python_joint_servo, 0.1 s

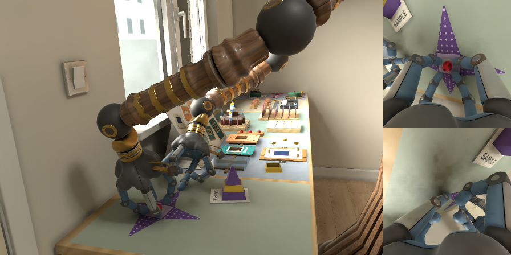R joints 2 41 -75 57 64 -38 -36, 663 279 14, 14 64 -76, 16 74 65, 14, tips 0 1 179, 34 0 132, 0 34 132, -34 0 132. L joints 53 59 -96 51 91 -73 -65, 694 425 28, -10 -37 -92, -50 82 -27, 41, tips 0 30 179, 31 0 179, 0 -30 179, -31 1 179. Torso joints 485. Base. Camera 355 1177 444, 27 -93 -25, -96 -26 -7
right.servo_j([0.027, 0.707, -1.302, 1.002, 1.112, -0.668, -0.622])
right.gripper.move(0.014)
right.move_thumb(0.000, 0.001, 0.179)
right.move_index(0.034, 0.000, 0.132)
right.move_middle(0.000, 0.034, 0.132)
right.move_ring(-0.034, 0.000, 0.132)
left.servo_j([0.918, 1.030, -1.675, 0.884, 1.596, -1.266, -1.129])
left.gripper.move(0.041)
left.move_thumb(0.000, 0.030, 0.179)
left.move_index(0.031, 0.000, 0.179)
left.move_middle(0.000, -0.030, 0.179)
left.move_ring(-0.031, 0.001, 0.179)
torso.move(0.485)
base.move(0.000, 0.000, 0.000)

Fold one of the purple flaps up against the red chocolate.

right.servo_j([0.057, 0.658, -1.277, 0.983, 1.270, -0.575, -0.829])
right.gripper.move(0.017)
right.move_thumb(0.000, -0.003, 0.181)
right.move_middle(0.000, 0.035, 0.132)
right.move_ring(-0.035, 0.000, 0.132)
left.servo_j([0.912, 1.024, -1.674, 0.870, 1.599, -1.265, -1.139])
left.gripper.move(0.053)
left.move_thumb(0.000, 0.042, 0.183)
left.move_index(0.030, 0.000, 0.179)
left.move_middle(0.000, -0.031, 0.179)
left.move_ring(-0.037, -0.001, 0.181)
torso.move(0.483)
